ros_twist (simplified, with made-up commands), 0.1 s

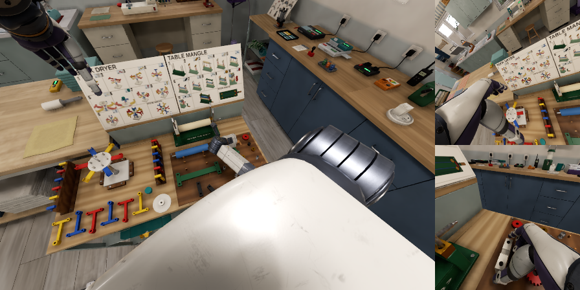R 473 -410 44, 50 -17 -85, -32 -95 0, 60, tips 15 -4 125, 15 99 126, 6 43 74, -10 40 66, -22 39 59. L 563 -5 568, 0 0 -100, -100 0 0, 96, tips 15 12 123, 21 -106 124, 4 -106 125, -13 -107 122, -28 -104 102. Base. Head -39 57. Camera 104 -44 783, 42 -34 -84, -63 -78 0

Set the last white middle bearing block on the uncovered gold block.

right_twist: {linear: {x: 0.000, y: 0.000, z: 0.000}, angular: {x: 0.00, y: 0.00, z: 0.00}}
right_gripper: {position: 0.060}
right_thumb: {thumb_x: 0.000, thumb_y: 0.000, thumb_z: 0.000}
right_index: {index_x: 0.000, index_y: 0.000, index_z: 0.000}
right_middle: {middle_x: 0.000, middle_y: 0.000, middle_z: 0.000}
right_ring: {ring_x: 0.000, ring_y: 0.000, ring_z: 0.000}
right_little: {little_x: 0.000, little_y: 0.000, little_z: 0.000}
left_twist: {linear: {x: 0.000, y: 0.000, z: 0.000}, angular: {x: 0.00, y: 0.00, z: 0.00}}
left_gripper: {position: 0.096}
left_thumb: {thumb_x: 0.000, thumb_y: 0.000, thumb_z: 0.000}
left_index: {index_x: 0.000, index_y: 0.000, index_z: 0.000}
left_middle: {middle_x: 0.000, middle_y: 0.000, middle_z: 0.000}
left_ring: {ring_x: 0.000, ring_y: 0.000, ring_z: 0.000}
left_little: {little_x: 0.000, little_y: 0.000, little_z: 0.000}
cmd_vel: {linear: {x: 0.000, y: 0.000}, angular: {z: 0.00}}
head: {pan: 0.00, tilt: 0.00}
